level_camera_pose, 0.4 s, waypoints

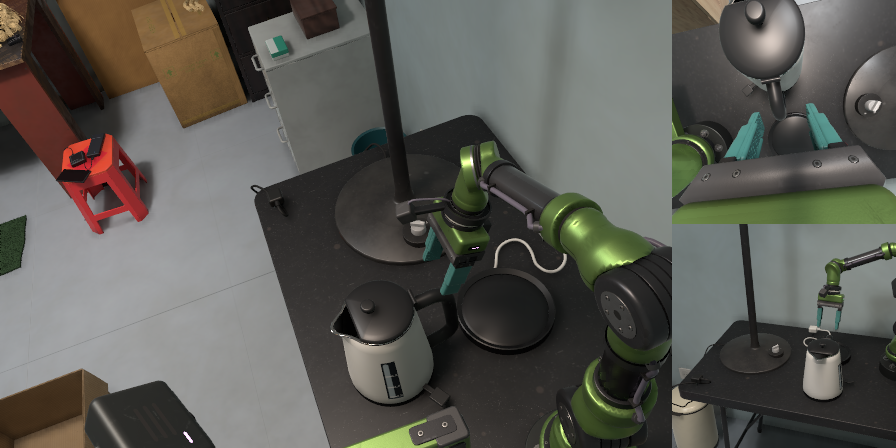R 22 783 553, -30 95 -6, -29 -3 95, 60. Camera 1012, -14 75 65, 98 19 0
R505696388470595494471497595060

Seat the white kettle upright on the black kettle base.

R505697386469595490469501595060
